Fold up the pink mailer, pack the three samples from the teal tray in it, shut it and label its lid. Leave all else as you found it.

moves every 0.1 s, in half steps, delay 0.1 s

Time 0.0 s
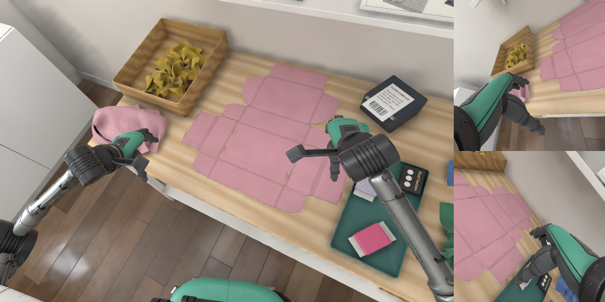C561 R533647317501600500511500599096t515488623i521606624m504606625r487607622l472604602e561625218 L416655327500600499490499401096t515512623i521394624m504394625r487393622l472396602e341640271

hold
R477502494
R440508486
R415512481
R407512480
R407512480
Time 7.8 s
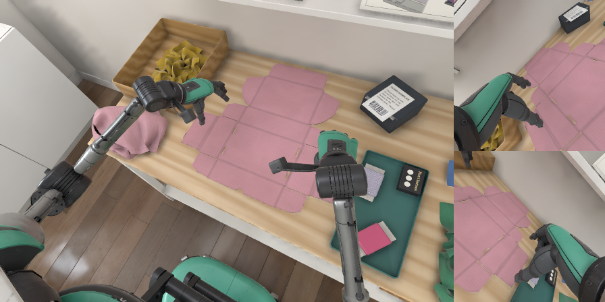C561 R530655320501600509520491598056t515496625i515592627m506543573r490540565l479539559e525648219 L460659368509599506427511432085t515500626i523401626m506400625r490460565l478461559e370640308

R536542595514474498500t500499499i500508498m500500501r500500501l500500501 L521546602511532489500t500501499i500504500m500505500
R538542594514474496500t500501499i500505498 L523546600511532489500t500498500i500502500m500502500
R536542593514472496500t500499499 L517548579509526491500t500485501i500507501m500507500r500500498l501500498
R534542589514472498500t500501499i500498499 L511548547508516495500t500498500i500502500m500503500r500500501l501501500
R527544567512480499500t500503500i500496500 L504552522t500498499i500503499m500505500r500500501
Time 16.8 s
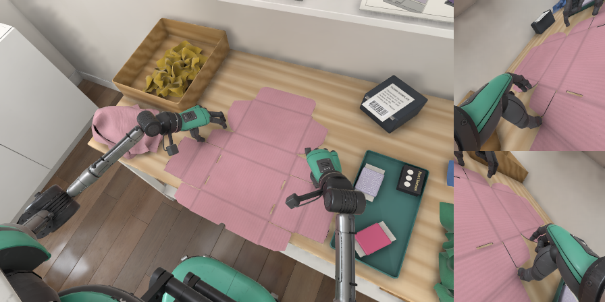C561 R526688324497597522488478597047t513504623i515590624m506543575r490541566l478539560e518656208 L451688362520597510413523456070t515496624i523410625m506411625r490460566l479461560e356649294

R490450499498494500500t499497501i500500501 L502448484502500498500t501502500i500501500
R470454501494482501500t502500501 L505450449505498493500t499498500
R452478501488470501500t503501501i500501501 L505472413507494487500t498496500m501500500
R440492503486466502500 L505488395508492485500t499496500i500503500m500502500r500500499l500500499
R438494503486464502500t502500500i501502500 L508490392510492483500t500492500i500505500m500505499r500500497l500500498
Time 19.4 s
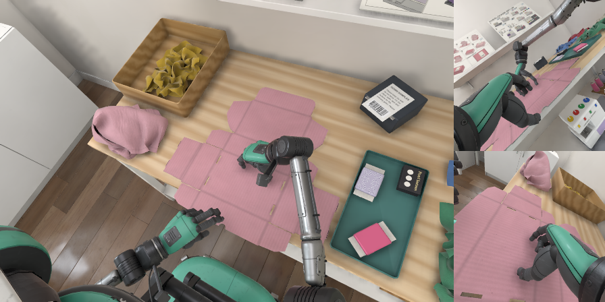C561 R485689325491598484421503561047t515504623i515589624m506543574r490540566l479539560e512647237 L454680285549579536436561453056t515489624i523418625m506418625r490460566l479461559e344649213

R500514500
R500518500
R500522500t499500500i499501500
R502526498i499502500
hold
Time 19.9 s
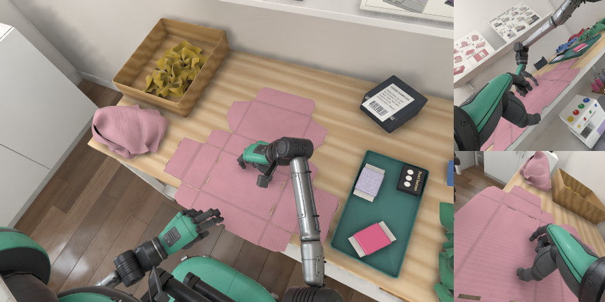C561 R485690325491599486421501561047t516503623i516587624m506543574r490540566l479539560e512647238 L454680285549579537436561453056t515489624i523418625m506418625r490460566l479461559e344649213

Rt498501501i499503501
hold
Rt497502501i498504501
R504528498t498502500i498505500 L502508504
R504532498i498506500 L503536506
Rt497502499 L505562510500498500500
Ri498507499 L512560521
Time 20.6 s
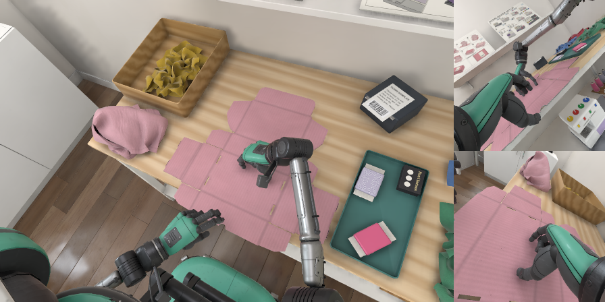C561 R485690325491599486421501561047t516503623i515587624m506543574r490540566l479539560e512647237 L454685285549579537436561453056t515489624i523418625m506418625r490460566l479461559e345650213

L520540534
Ri498507499 L523516548
L524498550498498500500t500497500i500501500m500501500
Rt496502500 L516480534495494507500t500499500
Ri498507500 L508468515489488511500t500497500i500503500m500503500
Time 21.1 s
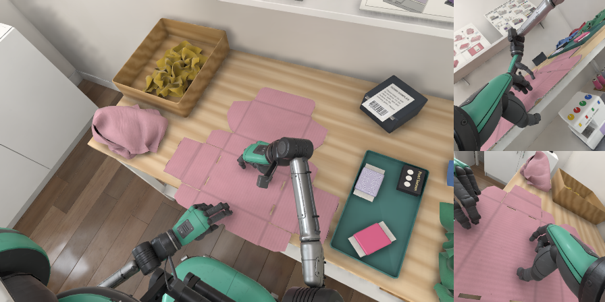C561 R485690325491599486421501561047t516504623i515588624m506543574r490540566l479539560e512647237 L459691294548579537437561452055t515488624i523418625m506418625r490460566l479461559e351657220

L503466510484482518500t500495500i500502500m500502500e541504473
Ri498508500 L505470513480476520500t500486499i500505500m500505499r500499498l500500498e551512484
L506472521480474520500t501473495i499511499m500510497r500500497l501500497e553522506
L507474523482476518500t503462489i499517497m500516495r500500497e545526527
L506484517487486511500t503470492i499511498m500510497r500500497l501499497e514526551
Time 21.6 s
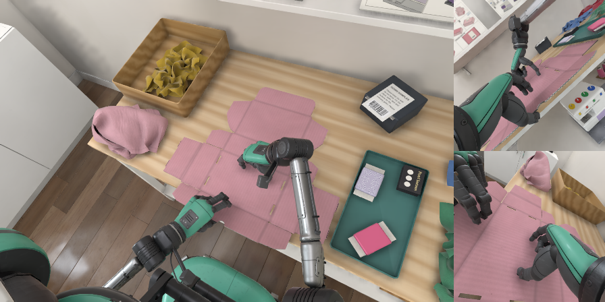C561 R485690325491599486421501561047t515505623i515590624m506543574r490540566l479539560e512647237 L459684296529591531440542433036t515478623i523427625m506427623r490460564l479461557e362661219

Rt496501500 Lt500513502i501493501m500494503r500500502l500500502e481520568
R500532498 L503498508t499524504m500489504r500500502l500500502e464516576
Lt499526504r500499503l500501503e464512580
Li501500500m500499500r500500502l500500502e467506582
L502498514494492505500i500502500m500501500e497508563
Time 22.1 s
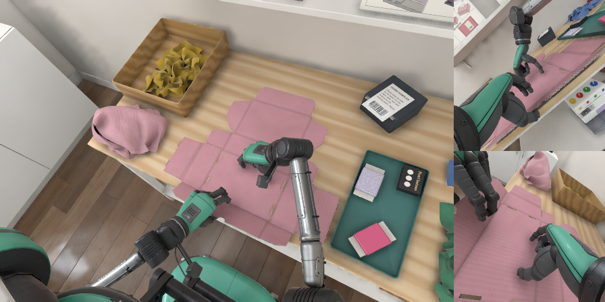C561 R485690325491599486421501561047t515504623i514590624m506543574r490540566l479539560e512647237 L460683297525592529441538429050t515489625i524424625m506424625r490460565l479461559e355664238

L503490526485482512500i500500501m500500501e542516534
Rt497501500 L505486532481476512500i500500501m500500501e565522521
L506486536485476510500t500486499i499504499m500503499r500500499l500500499e560518530
L507488542491482507500t500474497i499510498m500509497r500500497l500500497e543512548
Rt497500500i500506499 L512488553494488505500t501460492i498515496m499514495l501500497e533506563
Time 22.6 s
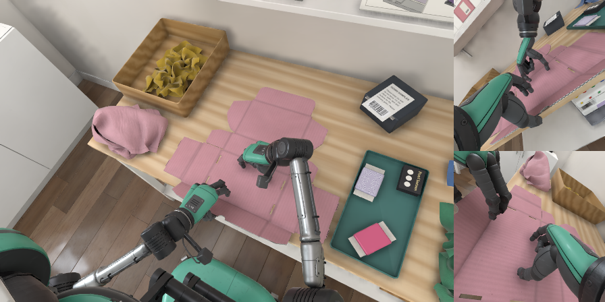C561 R485690325491599486421501561047t514505623i514590624m506543574r490540566l479539560e512647237 L460680303513597522452526416051t516492625i523427625m506426625r490460566l479461559e366668247

L517494561t502459489i499515496m499515495r500500497e525502562
L517504565500498500500t503465488i499513496m500512496r500500497l501499498e519500546
R502532496i502501500 L516512557506500497500t498510503i502489503m501491504r500500502l500500502
L513516543511500495500t497522506r500499503l500500502
R503534494i502498501 L507516529511502495500t497525506i502485504m500486505l500501503
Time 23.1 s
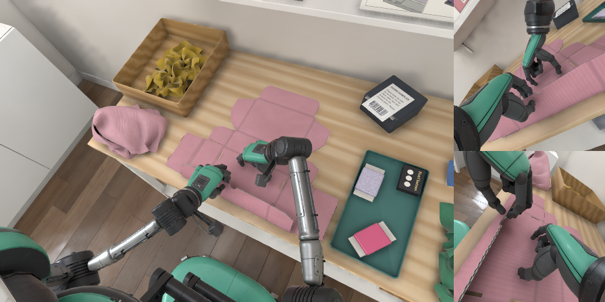C561 R485690326492599486421503561049t514505623i514595623m506543574r490540566l479539560e512647238 L463680315513596523455527415013t517465621i523437624m506436623r491460563l479461557e370668257

Rt497499500i502497501 Lt498515503i500498501m500498502r500500502l500500502
Ri502496501 L500504496498500500500i500502500m500502500
Ri502495502 L497494476490500505500t499499500i500502499m500502499
Rt497499501i502494502 L496492464489500507500t501492499i500502500m500502499
L496494460492500505500t503482497i499504499m500504499r499500499l500500499
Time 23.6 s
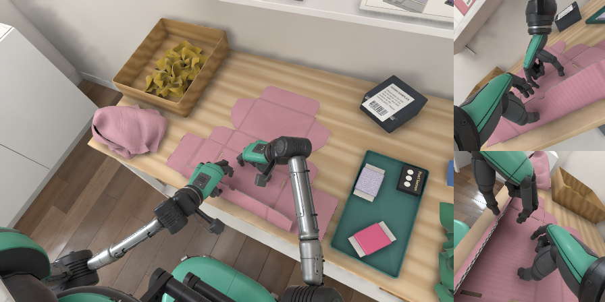C561 R485690326492599486421502562049t514504623i514594624m506543574r490540566l479539560e512647238 L463680314512597523455526415041t513486626i524430625m506430625r491460566l479461560e370668255

R503534492i503493501 L496498462492502501500t503482497r499499498l500500498
Rt497499500i503493501 L494500466488502497500t502485497i500504499m500504499r500500497l500500497
Ri503492501 L495502472477502494500t501491498i500502500r500500497e490500497
L495504476469502491500t501493499i500502500m500502500r500499497l500500498e491500507
Rt497500500i503492501 L498506480465504490500t501493499i500503500m500503500r500499498l500499498
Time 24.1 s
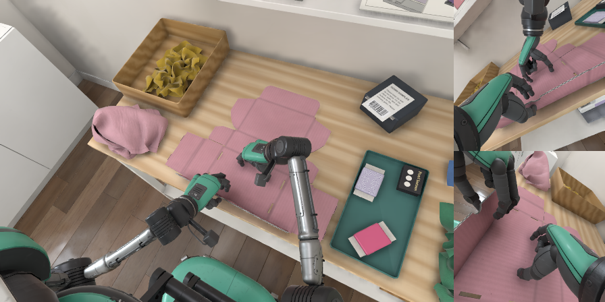C561 R484690326491599486421502562049t514503624i515592624m506543574r490540566l479539560e512647238 L461679304515598510454516413017t515467622i523435624m506435624r490460563l479461557e368668253

Rt497501500 L498506480463504490500t501493498i500504499m500504499
Ri502491500 L498502486471502491500t501493498i500505499m500505499r500500499
Ri502491500 L499502494t500493498i499505499m500505499
Lt500494498i499504499m500504499
Rt498502500i502491500 Lt500493498i499504499m499505498
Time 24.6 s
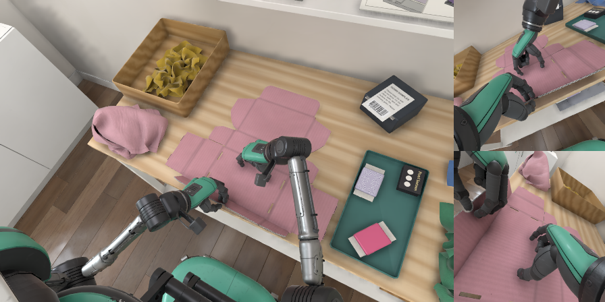C561 R484690326492599486421502562049t514503624i516590624m506543574r490540566l479539560e512647238 L460680300522597489453500412004t516459621i523441623m506439624r490459561l478460555e368669251

Lt501491497i500504499m499506497
Lt501490497m499507497r500499499l501500499
Rt498503500i501492501 Lt502489496i500504499m500508497
Ri500492501 Lt502488495i499505499m500509497
Lt502486495i499506499m500510497r500500499
Rt498503500 Lt502485494i499507498m499511496
R502502502500500500500t500503501i500492502 Lt502483493m499512495l500500499
R504490500496500500500t500503502i500493503 Lt503481492i499508497m499513495
R507474493t501501502 Lt503480491i499508497r500499499
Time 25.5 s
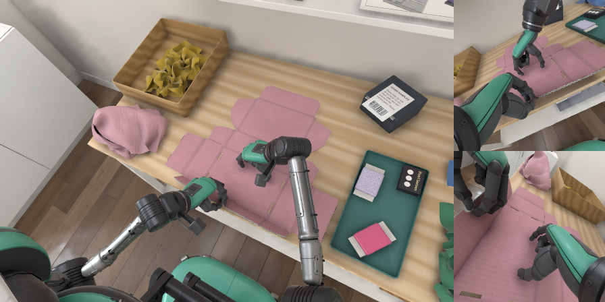C561 R484690326492599486421502561044t513505624i516585625m506543574r490540566l479539560e512647238 L460679300522597489453500412001t516459622i523445624m506441624r490459559l479460554e368669251

R510452483500500502500t501498500i499505500 Lt503478490i499508497m499513495
R514434476506502503500t502498499i499506498 Lt504477489l500499499
R530432461513506507500t501500497i499505497
R552438442523510512500t501504500i500495497m500500499r500500499l500500499 Lt504475487i498511496m499515493r499500499
R564444425530512517500t500499500i500499496m501500500 Lt504474487m499516493
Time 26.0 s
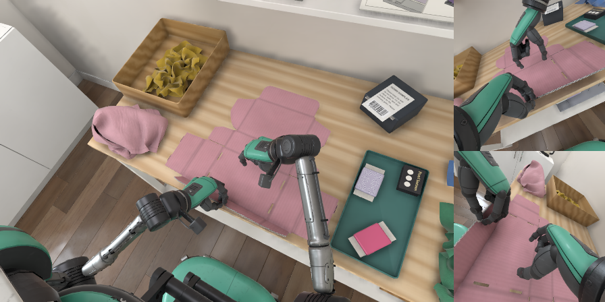C561 R489676320488599492423496564045t515505623i515588624m506543574r490540566l479539560e519649227 L460679300522597489453501412000t516458622i523445624m507441624r490458559l478459553e368669251

R568448418532512519500t500502496i500500497m501500500 Lt504473485i497512495m498516492
R566450418532514517500t501509499i501494500m500500499r500500499 Lt504472484r500500499l500500499
R560454419530514517500t500499498i500499496m499500500r500500501 Lt505470484m497516492
R538474419530512519500t500501495i500497492r500500501l500500501
R511498418529510523500t499499493 L498506500498500502500t507469482i499513494m500517491r500499499
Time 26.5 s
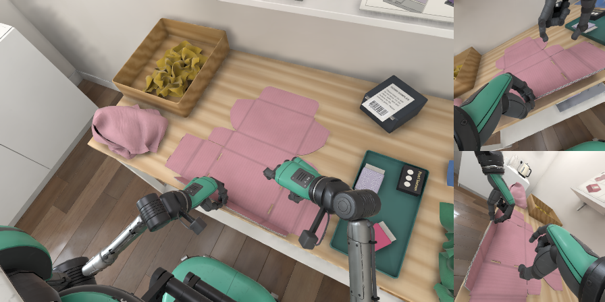C561 R505662300475594523434466567038t516509622i516582620m506543574r490540566l478539559e524653195 L461679300522597489453501412000t515458622i522446624m504442624r490458557l478459552e368669251

R487520417527510525500t500503491i500498492
R471534417527510525500t500504492i500497494e405528388 Lt507468481m503518491r500499499
R465542423525508523500t501504493i501496495e393524403
R467548437522508522500t500504494
R472552465516506514500t500505500i501495499m501500499r500500498l501500498
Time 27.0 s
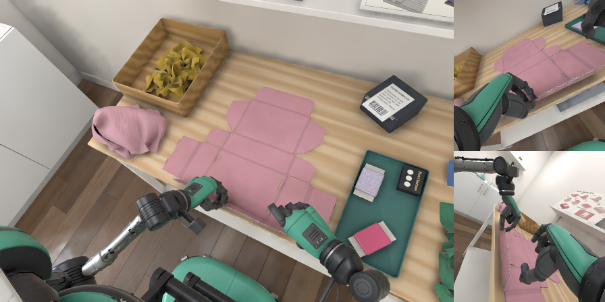C561 R499668280460579547449438560032t516514610i516578608m506543574r490540566l478539560e501658168 L460679300522597489453501412000t517458622i524446624m502443624r490457556l478459551e368669252

R477558496507502507500t500510498i501490497m501500497r500500497l501500497
R486552522t500501499i499501500m500500501r500499500l501500500
R496538535i499504500m500500501r500500501l500500501 Lt503468481i496514494m503518490l500499499
R507518544496496498500r500500502
R516498551493488495500
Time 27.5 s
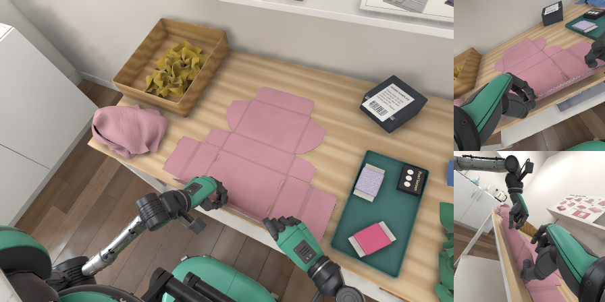C561 R495680283457574551453433557027t516518607i516576607m506543574r490540566l479539559e497662172 L460679300521597489453501412000t517458622i523445624m504443624r490457556l478458551e368669252

R512486557491480491500
R501484560489478489500t500501499 Lm499516491
R484490558489478487500i500499500
R472496553491478487500
R461504545493478489500t499501500
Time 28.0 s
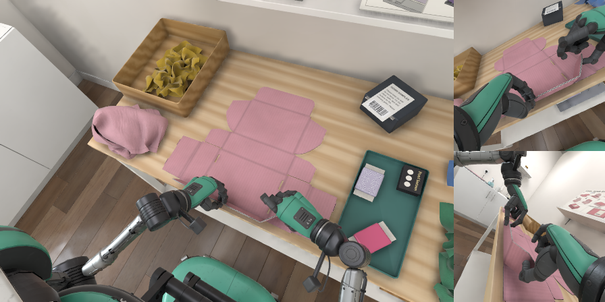C561 R495678297456582537438443553028t517517606i516577607m506543574r490540566l479539559e511661192 L461679300522597489453501412000t516457622i522445624m507443624r490457556l478458551e368669252

R454508535493480489500t500504499i501496499m500500499r500500499l500500499
R446514524493482489500m500500498r500500498l500500498
R443516510493486489500t500505499m500500497r500500497
R445520498493492489500t500504500i500498500l501500498
R451520489495498490500i500498500m500500498r500501498
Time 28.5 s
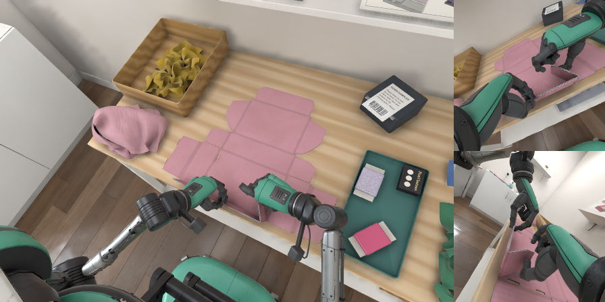C561 R482681303459588524425453546022t516521605i517573606m506544572r490540564l478539558e511661202 L461679300522597489453501412000t516457622i522445624m507444624r490457556l478458551e368669252

R471500489497500494500t501503500i500498500m500500498l500501499
R496468498t501504500i500496500m500500498r500501498l500501499
R517446508502500502500t501497501i500501501m500500504r500500502l500500502
R521438510503500506500l500500502
R519440508t500494501i499503501
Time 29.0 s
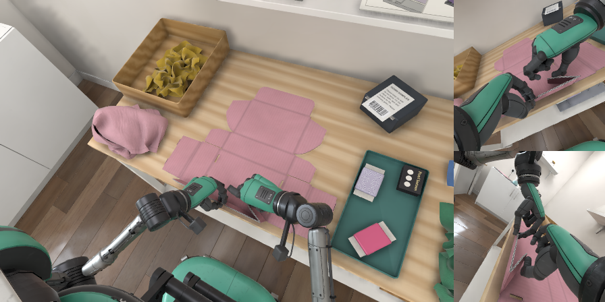C561 R479675302462590523423456546018t516524606i517570607m506543572r490541563l479540557e513660203 L461679300522597489453501412000t516458622i522445624m507444624r490457556l478458551e368669252

R519438510502500504500t500497500r500500502l500500502
R515454508t500499500i500501500
R508478503500500502500t500501500
hold
hold
